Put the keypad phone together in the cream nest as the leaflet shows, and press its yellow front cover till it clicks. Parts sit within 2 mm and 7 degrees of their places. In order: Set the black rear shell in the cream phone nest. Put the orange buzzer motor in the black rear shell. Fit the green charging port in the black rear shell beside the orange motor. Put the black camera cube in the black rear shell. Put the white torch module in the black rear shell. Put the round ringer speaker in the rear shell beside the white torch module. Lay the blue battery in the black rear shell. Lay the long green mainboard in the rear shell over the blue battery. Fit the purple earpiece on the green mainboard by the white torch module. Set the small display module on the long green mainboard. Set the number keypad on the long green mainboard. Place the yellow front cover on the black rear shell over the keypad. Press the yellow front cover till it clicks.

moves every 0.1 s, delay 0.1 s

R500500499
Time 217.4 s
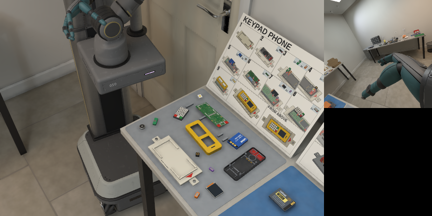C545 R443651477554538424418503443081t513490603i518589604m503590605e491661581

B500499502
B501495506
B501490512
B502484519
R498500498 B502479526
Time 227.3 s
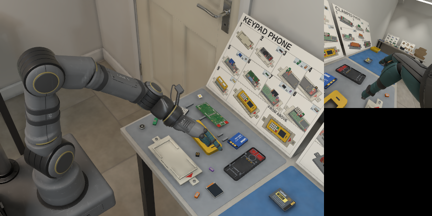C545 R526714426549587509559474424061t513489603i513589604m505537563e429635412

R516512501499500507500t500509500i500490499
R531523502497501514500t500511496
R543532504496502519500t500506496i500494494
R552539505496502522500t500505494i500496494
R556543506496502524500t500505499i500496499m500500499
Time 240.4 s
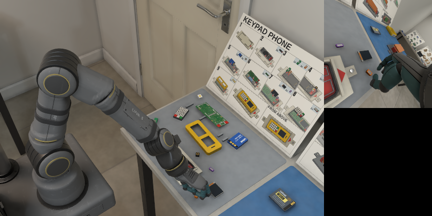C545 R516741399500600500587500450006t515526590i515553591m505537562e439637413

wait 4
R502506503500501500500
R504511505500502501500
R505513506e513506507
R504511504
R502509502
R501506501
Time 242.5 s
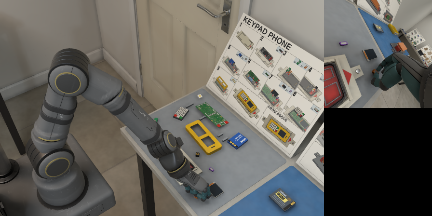C545 R517746400500600500586500449000t514530591i515549592m505537562e443639416

Rt501501498i501496498m500500498
R501499500t501502498m500500497
R501495500t501504498
R500490501t500504498m500500497
R499485503500501500500
R497481507500502500500m500500497
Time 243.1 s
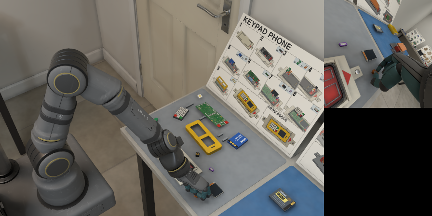C545 R517744400500600500586500448000t515530590i516548591m505537559e442638414

R494476513501504499500
R486476527501509499500
R477480544501514500500m500500498
R469486559501519500500
R465492567501521500500
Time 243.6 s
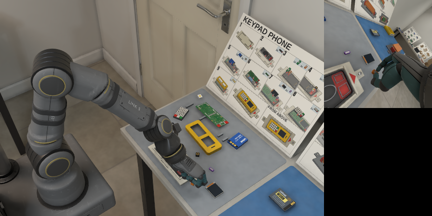C545 R513736410501600501580500440000t515530590i516548592m505537556e433635412

R463499569501522499500
R463508569501523499500
R466513562501520500500
R473515550501516500500
R481512534500511500500
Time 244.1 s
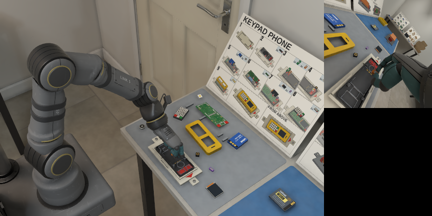C545 R500736434503600502561500421000t515530590i516548592m506537555e434636419

hold
hold
R499501502
hold
hold
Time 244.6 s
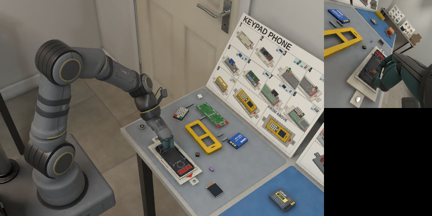C545 R495739442503600501553500415000t515530590i516548592m506537555e436638424

hold
hold
hold
R502500499
hold
hold
R501499500
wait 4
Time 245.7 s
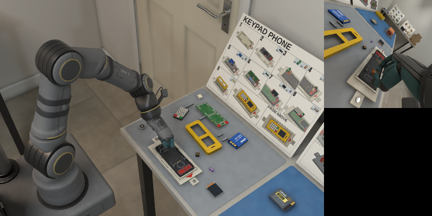C545 R495739442503600501553500415000t515530590i516548592m506537555e436639424

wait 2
R501505500499500501500
R501509501498501501500
R501510501
R500509501498500500500
R500506500499500500500
R500505500
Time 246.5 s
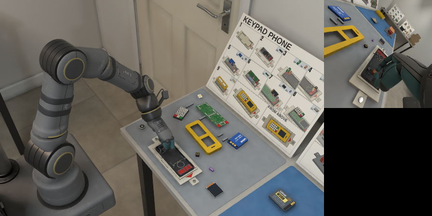C545 R496742443502600499552498415000t515530590i516548592m506537555e438640427

hold
R501502499
R501502499
hold
hold
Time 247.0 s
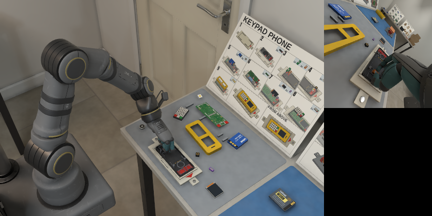C545 R495743443502600499552498415000t514530590i516548592m506537555e438640428

R501500500t501503499m500501499
Rt500501500i500499500m500500499
R501499500t500499500i500501500m500499500
R501498500t500498500i500502500m500499501
R500496500t500497500i500503500
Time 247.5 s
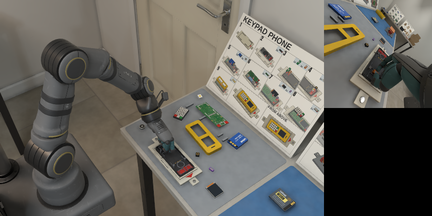C545 R495743443502600499552498415001t514529590i516548592m506536554e438640428

R500493499t500498500i499503500m500500503
R498490498m500500505
R497488497m500500505
R497490497i500501500m500500504
hold
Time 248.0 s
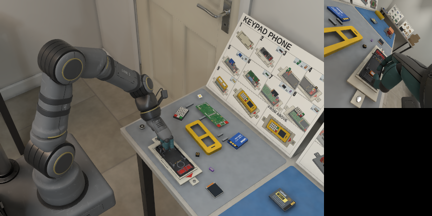C545 R495740442502600499552498415005t514527590i515552592m506536560e436639425

Rm500500502
Rm500501501
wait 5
R498493510500506501500t500494500i499506500
R494487522500515501500t499489501i498510500
R489486542501528501500i499509500
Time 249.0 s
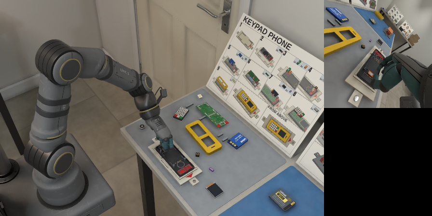C545 R494738443502600499550498413010t514524590i514556592m506537562e436639426

R484491558501540501500
R480502569501547501500t500498500
R479512571501549501500
R481517560501541501500
R486516546501531501500
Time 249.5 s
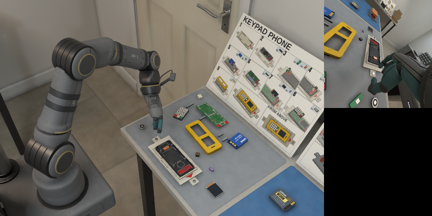C545 R488737466501600499497499400021t513516591i514563592m506537562e444651442

R492511527501519501500
R496506513
hold
R500500501
hold
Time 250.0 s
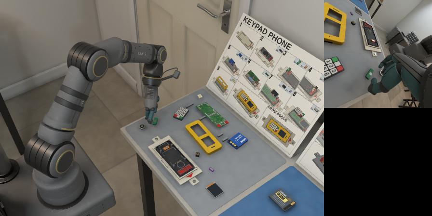C545 R485741476500600500475500403021t513516591i514563592m506537562e447656447

hold
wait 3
R503506498
R505511498500499500500
R506513498
R505511498
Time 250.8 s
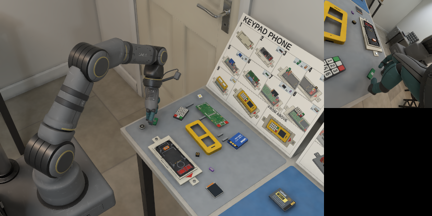C545 R486743475500600500476500403021t513516591i514563592m506537562e448658448

R503508499
R501506499
hold
R500502499
hold
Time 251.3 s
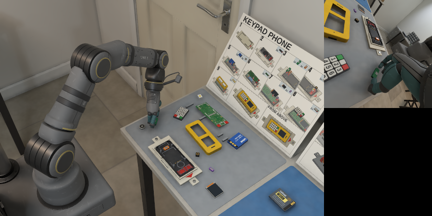C545 R486746475500600500476500403021t513516591i514563592m506537562e448659449

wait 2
Rt501505500i501495500
hold
Ri500495500
Ri500495500
Rt500498499i500499499
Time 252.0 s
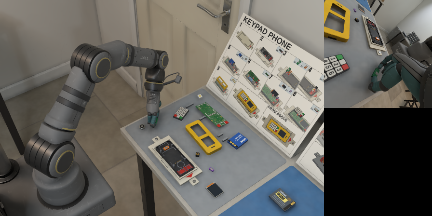C545 R486746475500600500476500403015t514520591i514558592m506537562e448659449

Rt500501498i501497498m500500499
Rt500502498i501497498m500500497
Rt500504499i501496499
R501498500i500496499m500500497
R501496500m500500497
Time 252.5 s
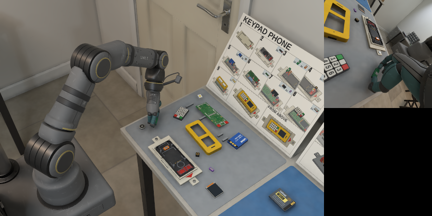C545 R486746475500600500476500403015t514519590i515558591m506537560e448659449

R501491499
R501485497500502500500m500500497
R502480492500505500500
R503475487500509500500
R507476475500518499500
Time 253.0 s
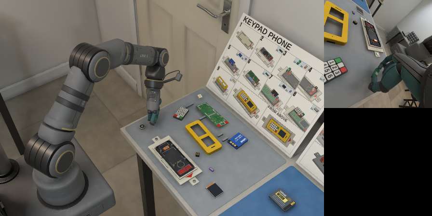C545 R487741474500600500473500404015t514520591i514558592m506537555e448656446

R510479459499530499500
R514488446499540498500
R516500438499545499500
R515509443499542499500
R512513454499534499500e510500491
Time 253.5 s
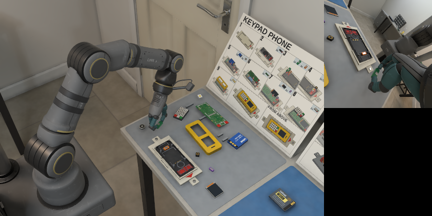C545 R491736457502600499435500424015t514520591i514558592m506537555e451651438

R508511469499524499500e506502498
R504507482
hold
hold
hold
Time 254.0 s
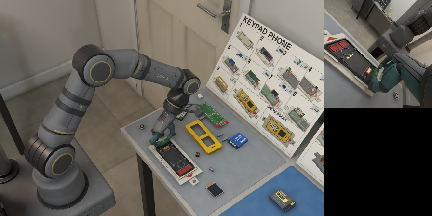C545 R494739446502600498417501444015t514520591i514558592m506537555e452652437

hold
hold
hold
hold
R499500500
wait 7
R501504499
R501507499499499500500
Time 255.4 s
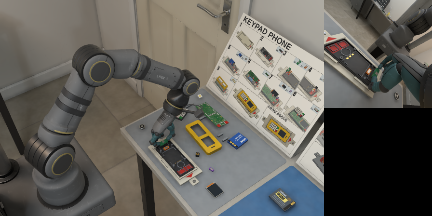C545 R493740446502600497417501444015t514520591i514558592m506537555e452652437

R501509499
R501508500
R501506500
R500504500
R500503500
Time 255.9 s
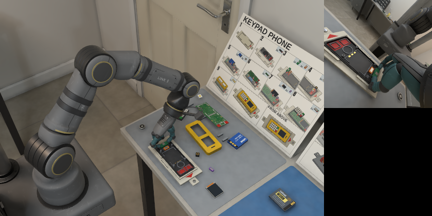C545 R494743446502600497418500443015t514520591i514558592m506537555e453653438

R500503500
hold
hold
hold
R500500499t499501499i500498499
R500499499t500501500i500499500
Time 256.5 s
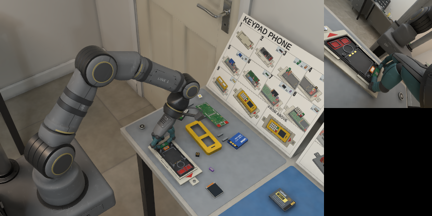C545 R493743446502600497418500443015t514520591i514558591m506537555e453653438

R500498499t500499500i500501500
R501497500t500498500i500502500
R501495500t500497500i500503500
R501492500500499500500i500504500m500500503
R501488499500497500500m500500505
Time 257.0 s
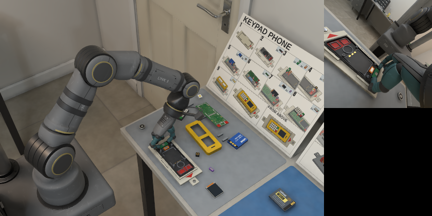C545 R493742446502600497418500443019t514517591i514561592m506537556e453653438

R502483499500494500500m500500505
R504480498500491500500m500500504
R506480497501487500500
R511485495501475500500m500500502
R515491494501462501500
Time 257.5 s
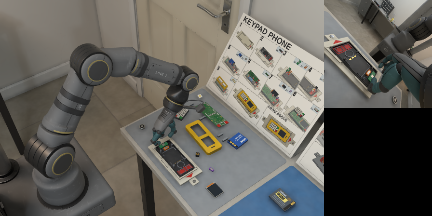C545 R495735445503600498427501432021t514517591i514562592m506537562e450650436

R519496493500452501500
R521498492500447501500t499500500
R522499491500446501500
R522499491500445501500
R522500491499445501500
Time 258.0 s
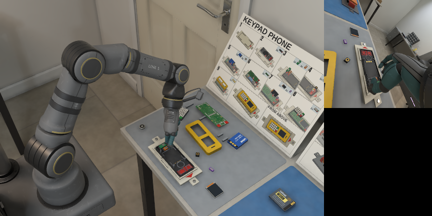C545 R503734442502600500487501401021t513516591i514562592m506537562e446646434

R522500492499445500500
R522500492499445500500
R522499492500445500500
R522500491500445501500
R522502491500445501500
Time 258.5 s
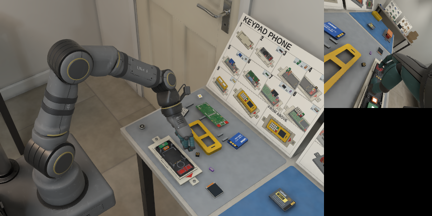C545 R512735439501600501558500419021t513516591i514562592m506537562e440640427

R522508492499446501500
R520515492499448500500
R517517494499456500500
R512516495500467500500
R507510497500480500500
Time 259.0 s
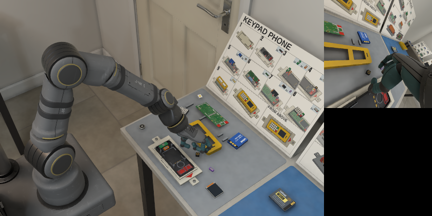C545 R519739436500600500594500467021t513516591i514562592m506537562e439638422

hold
hold
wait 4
R501500500
R502500500
hold
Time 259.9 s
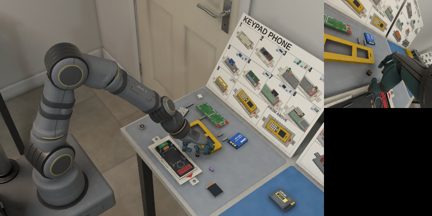C545 R520741436500600500598500479021t513516591i514562592m506537562e441639421

hold
hold
Rt501503500i500497500
Rt501505500i500495500
Ri500495500
Ri500495500
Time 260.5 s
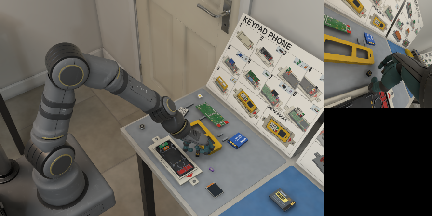C545 R520741436500600500598500479015t514520591i514558592m506537562e441639421

Rt500502500i500496500
hold
Rt500502500i500498500
Ri500499500
Rt500504498i501494498m500500499
Rt500501500i500499500m499500500
Rt501504498i501496498
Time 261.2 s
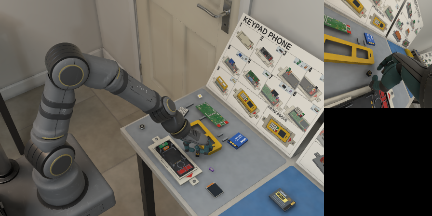C545 R520741436500600500598500479007t514525590i515552591m506537562e441639421

Rt500500501i499503501m500500501
hold
Ri499503501
Rt500499500
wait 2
R501506503
R501511505
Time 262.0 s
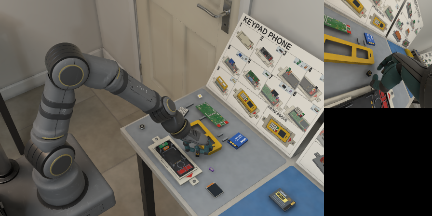C545 R520741436500600500598500479008t514525591i515554592m505537563e441639421

R501513506
R501511504
R501508502
R501506501
R501504500
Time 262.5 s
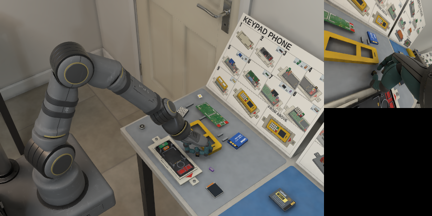C545 R521745437500600500598500479008t514525590i515554592m505537563e443641425

hold
hold
hold
Rt500503500i500497500
Rt500505500i500495500
hold
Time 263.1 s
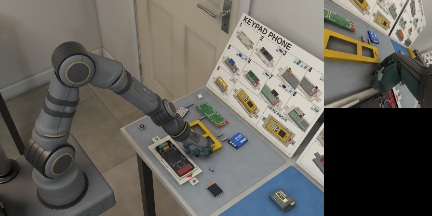C545 R521746437500600500598500479007t514526591i515554592m505537563e443641426

Ri500495500
Rt500502500i500495500
Rt500499499i500498499m500500499
Rt501501497i501497497m500500497
hold
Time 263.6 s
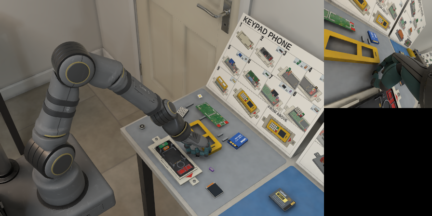C545 R521746437500600500598500479002t514528591i515549592m505537562e443641426

Rt501505498i501496498m500500497
R500497500t500505499m500500497
R500493499i500496499
R500488499501501500500m500500497
R499483497501504500500
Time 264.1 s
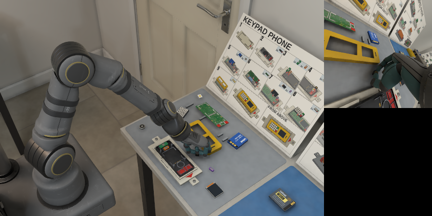C545 R520745438500600500598500479002t515528590i515549592m505537558e443640425

R498478495500508500500
R496475492500514500500m500501498
R492477485501526500500
R487484477501538500500
R484496472502547499500
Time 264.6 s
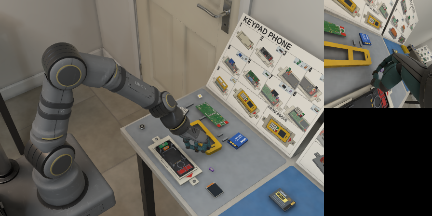C545 R519736434500600501592500461002t514528590i515549592m505538554e438638420

R483506471501549499500
R485512475501542499500
R489512481500532499500
R493509489500519500500
hold
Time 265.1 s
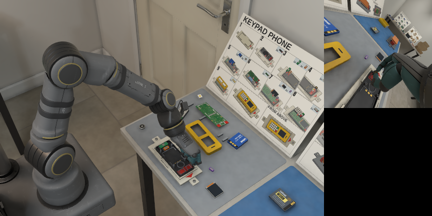C545 R513738425503600502557500418002t514528590i515549592m505538554e440639423

hold
R500501499
hold
hold
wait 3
R501504500499501501500
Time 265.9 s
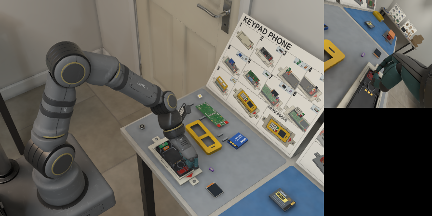C545 R513740424502600502553500415002t514528590i515549592m505538554e441640424

R501508501498501501500
R501509501
R501508501
R501506500
hold
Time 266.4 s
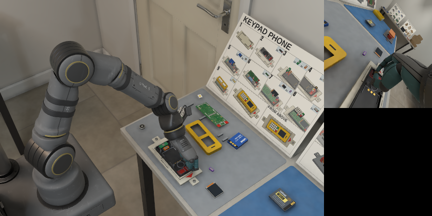C545 R513742424501600500552499415002t514528590i515549592m505538554e443641426

R501503499
R501503500
hold
hold
hold
